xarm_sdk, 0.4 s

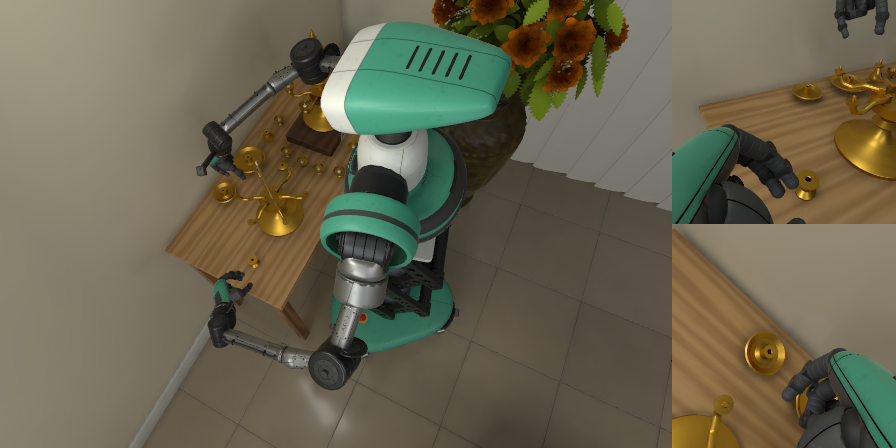R 525 -71 941, -36 -2 -93, 92 -21 -34, 40, tips 15 8 124, 15 84 125, 6 44 74, -10 41 66, -21 39 59. L 404 241 859, -27 -61 -75, -89 46 -5, 24, tips 14 -27 124, 24 -66 125, 7 -66 125, -10 -40 66, -22 -40 60. Base. Camera -61 537 2022, 18 -41 -89, -97 -23 -9
right.set_servo_cartesian([524.9, -71.1, 940.6, -159.7, 5.4, 79.3])
right.set_gripper_position(356)
right.move_thumb(15.2, 8.5, 124.3)
right.move_index(15.2, 83.9, 125.2)
right.move_middle(6.3, 43.5, 74.4)
right.move_ring(-9.8, 40.5, 65.5)
right.move_little(-21.4, 38.8, 59.4)
left.set_servo_cartesian([404.4, 240.9, 858.7, -176.3, -41.4, -119.8])
left.set_gripper_position(210)
left.move_thumb(14.4, -27.3, 124.2)
left.move_index(23.7, -65.8, 125.4)
left.move_middle(6.5, -66.2, 125.1)
left.move_ring(-9.7, -39.8, 65.8)
left.move_little(-21.8, -39.6, 59.5)
base.move(0.0, 0.0, 0.0)

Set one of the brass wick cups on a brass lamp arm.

right.set_servo_cartesian([546.8, -175.2, 919.9, -162.2, 11.5, 63.2])
right.set_gripper_position(355)
right.move_thumb(15.3, 8.7, 124.3)
right.move_index(15.2, 84.9, 125.1)
right.move_middle(6.3, 43.6, 74.8)
right.move_ring(-9.8, 40.6, 65.7)
right.move_little(-21.2, 38.8, 59.4)
left.set_servo_cartesian([404.4, 240.8, 858.9, -176.3, -41.4, -119.8])
left.set_gripper_position(213)
left.move_thumb(14.5, -27.2, 124.2)
left.move_index(24.1, -66.7, 125.2)
left.move_little(-21.7, -39.6, 59.6)
base.move(0.2, 0.2, 0.0)
